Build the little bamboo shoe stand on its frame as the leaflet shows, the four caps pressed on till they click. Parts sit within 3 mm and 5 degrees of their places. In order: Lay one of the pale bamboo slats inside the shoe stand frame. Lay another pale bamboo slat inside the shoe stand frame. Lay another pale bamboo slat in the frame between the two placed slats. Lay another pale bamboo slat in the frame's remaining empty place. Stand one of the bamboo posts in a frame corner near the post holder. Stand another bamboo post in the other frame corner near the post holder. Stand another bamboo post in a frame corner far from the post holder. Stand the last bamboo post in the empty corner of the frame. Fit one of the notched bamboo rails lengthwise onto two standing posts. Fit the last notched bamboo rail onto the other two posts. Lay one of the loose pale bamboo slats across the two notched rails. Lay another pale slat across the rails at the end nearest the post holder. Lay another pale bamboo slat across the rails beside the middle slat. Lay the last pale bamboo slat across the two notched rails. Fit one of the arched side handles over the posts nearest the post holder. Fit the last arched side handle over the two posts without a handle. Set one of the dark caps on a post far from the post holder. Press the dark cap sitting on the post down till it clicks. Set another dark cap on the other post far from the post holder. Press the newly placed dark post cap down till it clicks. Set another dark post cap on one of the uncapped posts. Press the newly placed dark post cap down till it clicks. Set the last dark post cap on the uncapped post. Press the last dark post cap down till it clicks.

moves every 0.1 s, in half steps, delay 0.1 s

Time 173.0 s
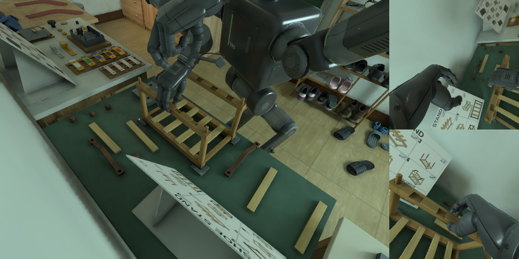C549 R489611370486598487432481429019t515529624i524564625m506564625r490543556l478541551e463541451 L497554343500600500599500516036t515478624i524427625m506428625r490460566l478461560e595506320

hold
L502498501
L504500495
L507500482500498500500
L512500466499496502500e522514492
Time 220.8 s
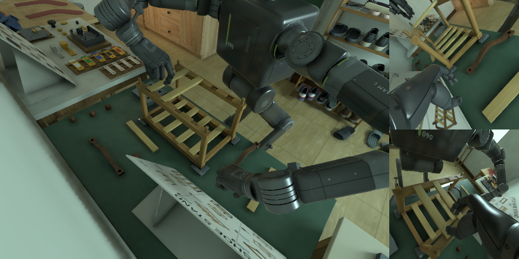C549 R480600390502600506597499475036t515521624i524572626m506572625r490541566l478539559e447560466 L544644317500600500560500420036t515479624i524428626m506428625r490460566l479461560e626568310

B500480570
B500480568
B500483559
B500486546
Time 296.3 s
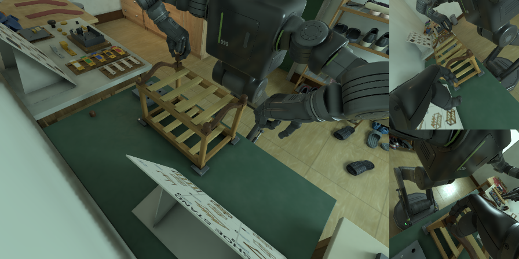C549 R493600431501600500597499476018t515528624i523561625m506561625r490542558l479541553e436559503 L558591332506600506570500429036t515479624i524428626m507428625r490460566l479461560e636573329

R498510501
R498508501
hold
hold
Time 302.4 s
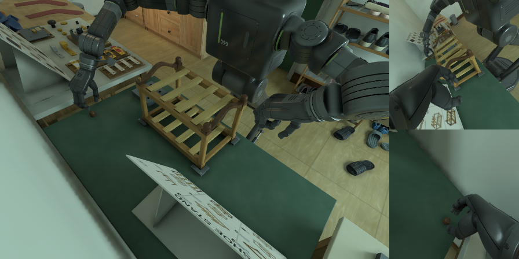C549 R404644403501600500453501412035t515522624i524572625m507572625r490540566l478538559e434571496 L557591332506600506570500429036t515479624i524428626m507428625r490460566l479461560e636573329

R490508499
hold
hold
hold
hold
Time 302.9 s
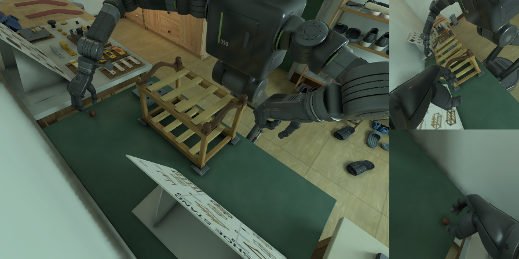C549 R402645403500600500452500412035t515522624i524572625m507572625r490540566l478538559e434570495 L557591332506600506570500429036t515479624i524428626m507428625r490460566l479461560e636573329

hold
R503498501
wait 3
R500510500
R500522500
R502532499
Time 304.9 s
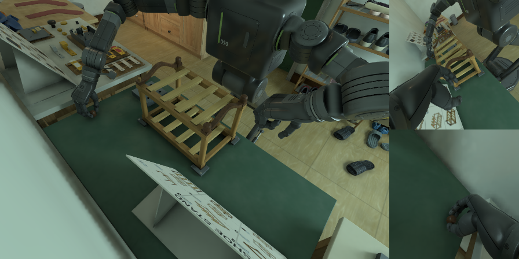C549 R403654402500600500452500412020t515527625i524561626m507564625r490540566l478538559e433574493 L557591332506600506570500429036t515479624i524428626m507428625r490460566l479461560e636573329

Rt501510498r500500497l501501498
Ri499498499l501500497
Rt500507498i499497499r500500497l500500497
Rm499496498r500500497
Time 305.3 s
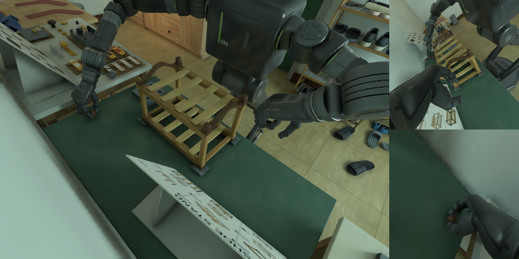C549 R403654402500600500452500412018t515530624i524562625m507564626r490540563l479539557e433574493 L557591332506600506570500429036t515479624i524428626m507428625r490460566l479461560e636573329

R500494500m499495498r500500497l500501498
R501486502
R504474500r500501498l500501498
R512464498
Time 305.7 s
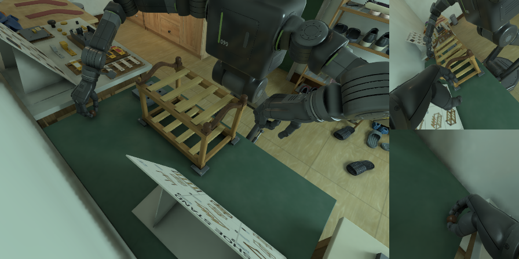C549 R403653402500600500452500412017t515530624i524562625m506563625r490540560l479540554e433573493 L557591332506600506570500429036t515479624i524428626m507428625r490460566l479461560e636573329

R530456492r500501498
R552448487l500501499
R569438479500496500500
R578430476500492500500t500508498i499496499r499501499
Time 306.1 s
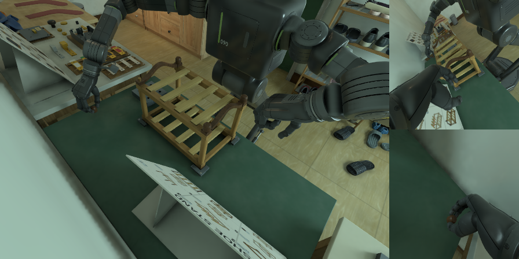C549 R410644400500600500452500412017t515530624i524562625m506563625r490541558l478541553e434570496 L557591332506600506570500429036t515479624i524428626m507428625r490460566l479461560e636573329

R578426476500484500500t500509498m500495498r499501499l500500499e498472501
R575422478499474498500r500501498e499470498
R567418480499466498500r500501498e499468498
R561410482499462498500i500496499l500501499
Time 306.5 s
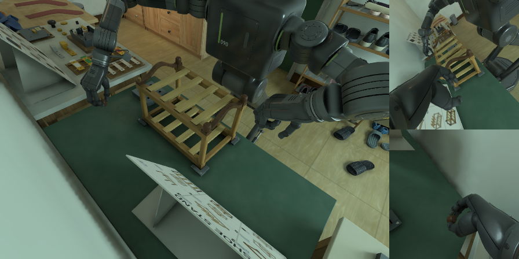C549 R425629396500600500464500407017t515530624i523561625m506563625r490542557l478541552e434565496 L557591332506600506570500429036t515479624i524428626m507428625r490460566l479461560e636573329

R556412485502462499500
R556406485500462500500
R560412492500462500500
R564414499500462500500
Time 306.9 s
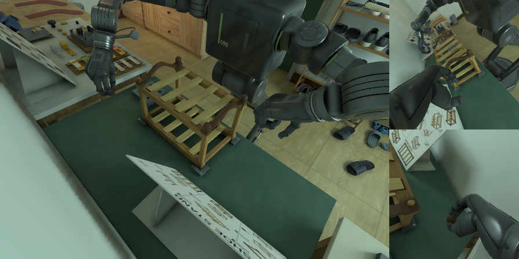C549 R437611392500600500490500401017t515530624i524561625m506563625r490543556l478542551e433559494 L557591332506600506570500429036t515479624i524428626m507428625r490460566l479461560e636574329

R566426506499462498500
R571444515499464498500e503478501
R571466524502468499500
R563486526502474499500
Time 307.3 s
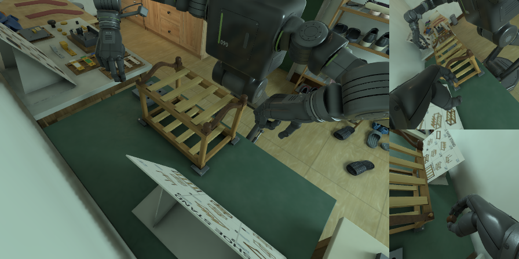C549 R451597394500600499516499401017t515530624i524561625m506563625r490543556l478542551e434555495 L557591332506600506570500429036t515479624i524428626m507428625r490460566l479461560e636573329

R550500523499482498500
R532504516499488498500
R518504511
R506502506502496499500
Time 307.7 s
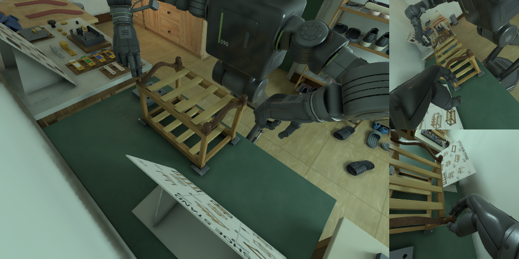C549 R460597398500600499528499404017t515530624i524561625m506563625r490543556l478542551e434556496 L557591332506600506570500429036t515479624i524428626m507428625r490460566l479461560e636573329

R501500502
hold
hold
hold
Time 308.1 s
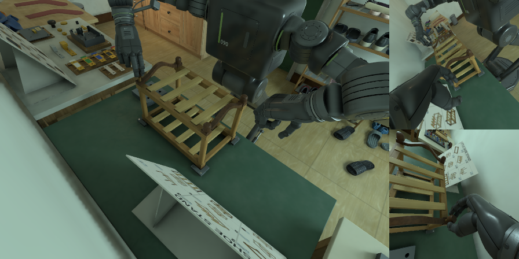C549 R460598398500600500529500404017t515530624i524561625m506563625r490543556l478542551e434556496 L557591332506600506570500429036t515479624i524428626m507428625r490460566l479461560e636573329

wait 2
R500500500
R500504500498502501500
R501506497
R500504500500502500500
R500504500
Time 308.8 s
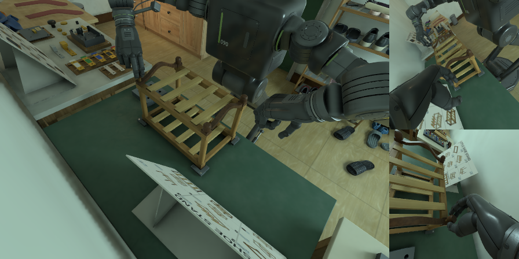C549 R460599398500600500528500404017t515530624i524561625m506563625r490543556l478542551e434556496 L557591332506600506570500429036t515479624i524428626m507428625r490460566l479461560e636573329

R499506503
R501510502t499508498m500494498
R501510502
R501510502
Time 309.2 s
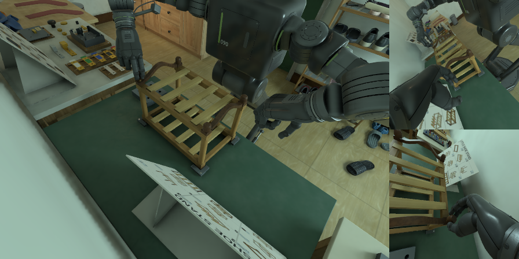C549 R461601398500600500527500404017t515530624i524561625m506563625r490543556l478542551e434557496 L557591332506600506570500429036t515479624i524428626m507428625r490460566l479461560e636573329

R500510500
R498508501
hold
hold
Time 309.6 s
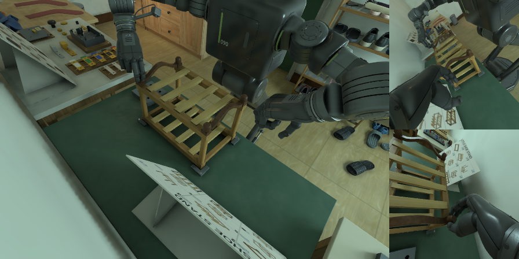C549 R460602398500600500527500404017t515530624i524561625m506563625r490543556l478542551e434558496 L557591332506600506570500429036t515479624i524428626m507428625r490460566l479461560e636573329

R501500502
Rt500506499i499498500m500496499l501499500
Rr500500501l501499501
Rm500496498r500500502
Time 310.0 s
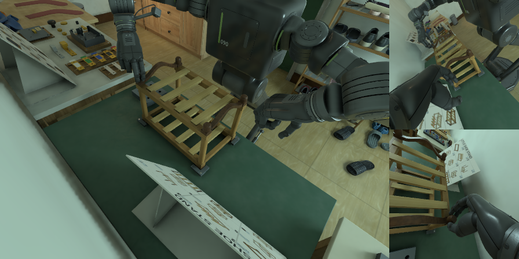C549 R461602398500600500527500404017t514529625i523561626m506563625r490543557l478541552e434558496 L557591332506600506570500429036t515479624i524428626m507428625r490460566l479461560e636573329

Rt500505499i500498499m500497499r500500501
R498498501t500501500i500499500m500499500r500500499
Rt500499500i500501500m500501500l500500499
Rt500499500i500502500m500502500
Rt500498500i500503500m500502500
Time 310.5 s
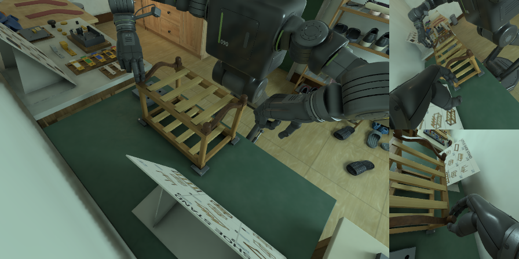C549 R460602398500600500527500404020t514528625i524562626m506564626r490542556l478541551e434558496 L557591332506600506570500429036t515479624i524428626m507428625r490460566l479461560e636573329

Rt500498500i500503500m500503500
R501496502t500494500i500507500m500506500r500499502l500500501
R501488502i500508500m500506500r500497503l500499503
R500480500r500498506
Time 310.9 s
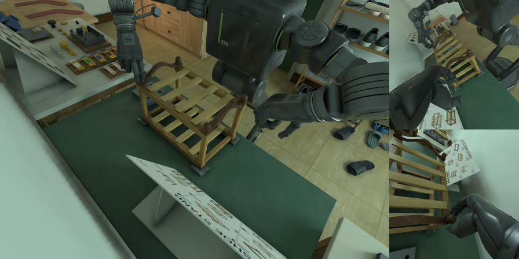C549 R461601398500600500527500404031t514523625i524569626m506570626r490541558l478541552e434557496 L557591332506600506570500429036t515479624i524428626m507428625r490460566l479461560e636573329

R499474498l501498505
R502474495t501500500r500500503l501500503
R506480485r500500502l500500503
R507488475r500500502l500500502
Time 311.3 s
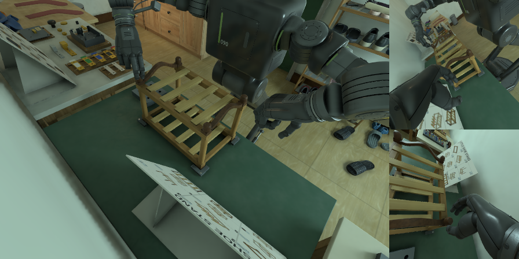C549 R461597396500600500527500404035t515522625i524572626m506571626r490540563l478540557e434556494 L557591332506600506570500429036t515479624i524428626m507428625r490460566l479461560e636573329

R507496471r500500502e495484471
R505502476r500500502l500500502e497492474
R503506489r500500502e498498485
R500510500l501500501
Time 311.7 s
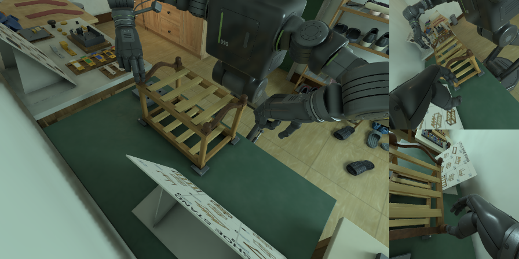C549 R462597391500600500527500404035t515522625i524572626m506571626r490540565l478540559e433554489 L557591332506600506570500429036t515479624i524428626m507428625r490460566l479461560e636573329

R499510503
R499514503
R499520503t500499500
R499522503
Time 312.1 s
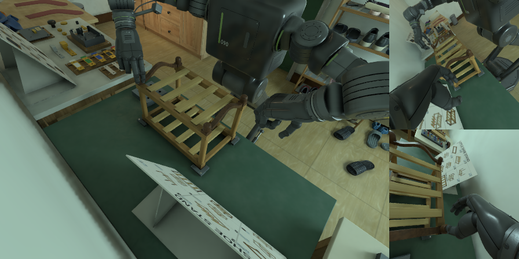C549 R462598392500600500527500404034t515522624i524572626m506571626r490540566l479540559e433555489 L558591332506600506570500429036t515479624i524428626m507428625r490460566l479461560e636574329

R498522501t500499500
hold
hold
Rt501498501m500501500
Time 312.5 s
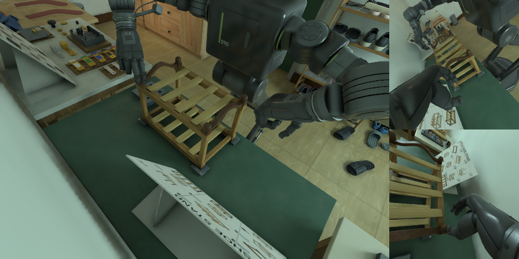C549 R462598391499600500527500404034t514522624i524572626m506572626r490540566l479540559e433555488 L558591332506600506570500429036t515479624i524428626m507428625r490460566l479461560e636574329

R498512504
R498504504500500500500
R498488501t501498501
R500468500
R500444500t500499500
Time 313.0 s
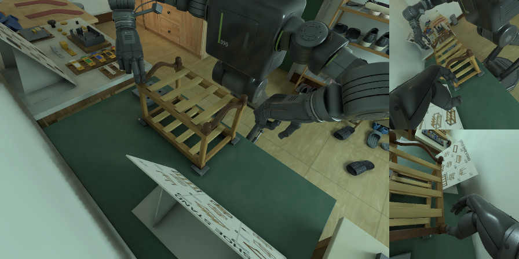C549 R462596391499600501527501404037t515520625i524572626m506572626r490540566l479540559e433554488 L557591332506600506570500429036t515479624i524428626m507428625r490460566l479461560e636574329

R501432502t500501500
R501434502e503474498
R499444503e504476495
R499460503e503480498
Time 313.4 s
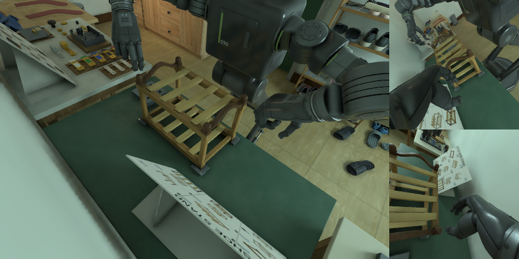C549 R462583391499600500527500404036t515521625i524572626m506572626r490540566l479540559e434549488 L557591332506600506570500429036t515479624i524428626m507428625r490460566l479461560e636573329

R501478502
R500486500
hold
hold
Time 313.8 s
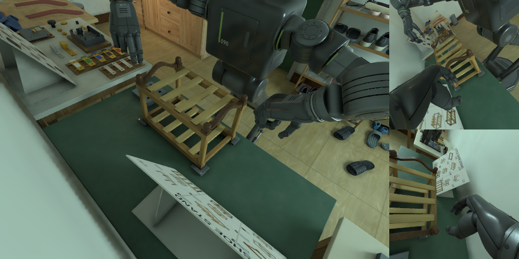C549 R462580391499600500527500404036t515521625i524572626m506572626r490540566l479540559e434547487 L557591332506600506570500429036t515479624i524428626m507428625r490460566l479461560e636573329

hold
hold
R499500503
hold
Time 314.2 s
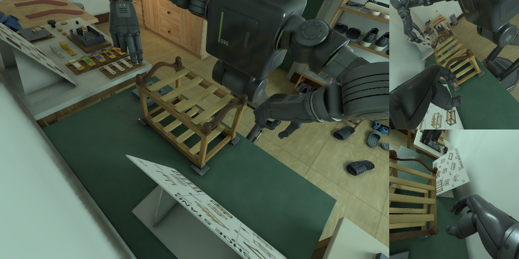C549 R462580391499600500527500404036t515521625i524572626m506572626r490540566l479540559e434547487 L557591332506600506570500429036t515479624i524428626m507428625r490460566l479461560e636573329

hold
R499500503
hold
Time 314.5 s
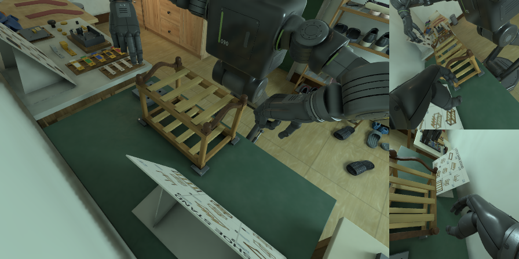C549 R462580391499600500527500404036t515521625i524572626m506572626r490540566l479540559e434548487 L557591332506600506570500429036t515479624i524428626m507428625r490460566l479461560e636573329

hold
hold
hold
hold
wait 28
done
